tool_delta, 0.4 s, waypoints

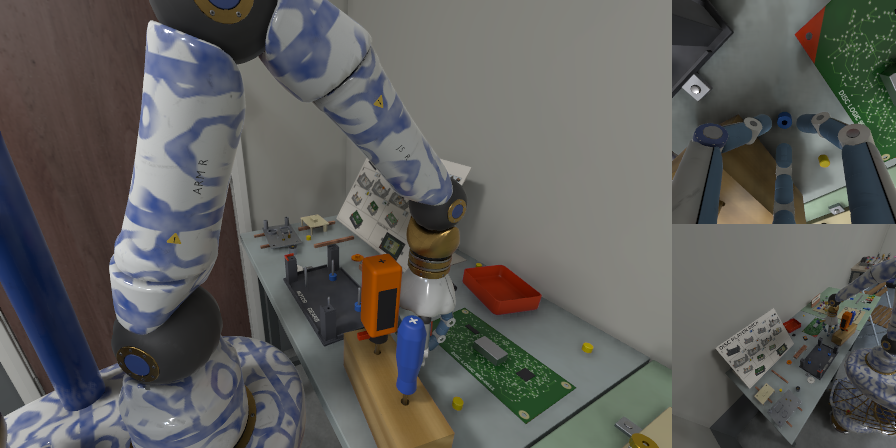R 133 398 403, 0 100 0, 75 0 -66, 30, tips 0 -23 147, 20 12 146, -20 11 147. Base. Camera 437, 0 40 92, 100 0 0

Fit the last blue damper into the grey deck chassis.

R502500522499501500501t500501500i499500500m500500500 B500500500
